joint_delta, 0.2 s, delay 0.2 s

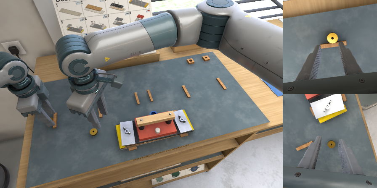R joints 85 -7 -92 93 -95 90 -137, 468 181 136, -1 -1 -100, -83 55 0, 42. L joints 84 58 -100 104 83 -75 -43, 567 372 60, -1 -1 -100, 100 -1 -1, 43. Torso joints 768. Base. Camera 161 124 632, 59 -16 -79, -26 -96 0

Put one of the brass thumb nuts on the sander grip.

R446440453384450449448500 L506508484473502516470500 B500500500
